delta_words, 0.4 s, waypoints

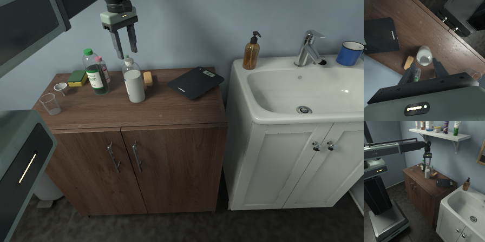R -212 373 755, 0 100 0, -65 0 -76, 52. Camera 587, -3 69 72, 100 4 0

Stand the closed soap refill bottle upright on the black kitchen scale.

R down 33 tipaway 1
